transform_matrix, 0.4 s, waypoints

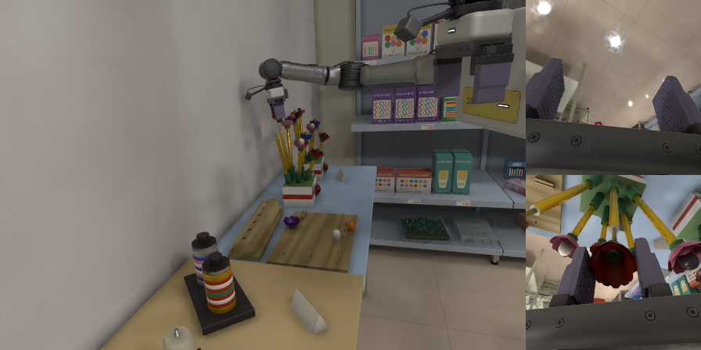R 588 -457 352, -11 4 -99, 17 -98 -5, 42. L 342 327 466, 0 0 -100, 0 -100 0, 94. Base. Camera 644 832 525, 2 -95 -30, -100 1 -9
right matrix: 0.979 0.171 -0.108 0.588 0.176 -0.984 0.035 -0.457 -0.100 -0.054 -0.994 0.352; gripper: 0.042
left matrix: 1.000 0.001 0.000 0.342 0.001 -1.000 0.000 0.327 0.000 0.000 -1.000 0.466; gripper: 0.094
base: 0.000 0.000 0.000

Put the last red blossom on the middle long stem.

right matrix: 0.980 0.171 -0.106 0.588 0.175 -0.984 0.032 -0.457 -0.099 -0.049 -0.994 0.350; gripper: 0.041
